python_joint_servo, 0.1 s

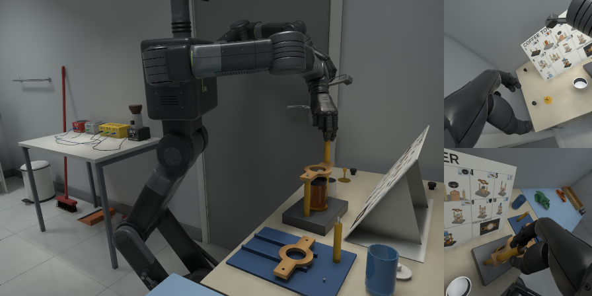R joints 93 -1 -104 76 80 -111 153, 467 -10 257, 1 0 -100, 21 -98 0, 14, tips 13 30 125, 25 58 127, 6 59 126, -10 42 56, -22 42 51. L joints -30 118 37 114 97 -50 28, 450 289 416, 0 0 -100, -95 30 0, 70, tips 15 -4 124, 24 -89 126, 6 -90 126, -10 -40 66, -22 -39 59. Torso joints 370. Base. Camera 370 -1037 503, -23 94 -27, 97 23 -5
right.servo_j([1.632, -0.024, -1.808, 1.326, 1.395, -1.934, 2.673])
right.gripper.move(0.014)
right.move_thumb(0.013, 0.030, 0.125)
right.move_index(0.025, 0.058, 0.127)
right.move_middle(0.006, 0.059, 0.126)
right.move_ring(-0.010, 0.042, 0.056)
right.move_little(-0.022, 0.042, 0.051)
left.servo_j([-0.516, 2.057, 0.652, 1.997, 1.690, -0.873, 0.495])
left.gripper.move(0.070)
left.move_thumb(0.015, -0.004, 0.124)
left.move_index(0.024, -0.089, 0.126)
left.move_middle(0.006, -0.090, 0.126)
left.move_ring(-0.010, -0.040, 0.066)
left.move_little(-0.022, -0.039, 0.059)
torso.move(0.370)
base.move(0.000, 0.000, 0.000)

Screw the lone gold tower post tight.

right.servo_j([1.699, 0.061, -1.888, 1.562, 1.261, -1.743, 2.409])
right.gripper.move(0.021)
right.move_thumb(0.014, 0.026, 0.124)
right.move_index(0.024, 0.065, 0.126)
right.move_middle(0.006, 0.064, 0.125)
right.move_ring(-0.011, 0.042, 0.057)
right.move_little(-0.021, 0.041, 0.052)
left.servo_j([-0.518, 2.060, 0.639, 2.002, 1.681, -0.860, 0.502])
left.gripper.move(0.071)
left.move_ring(-0.010, -0.040, 0.065)
left.move_little(-0.021, -0.039, 0.059)
torso.move(0.375)
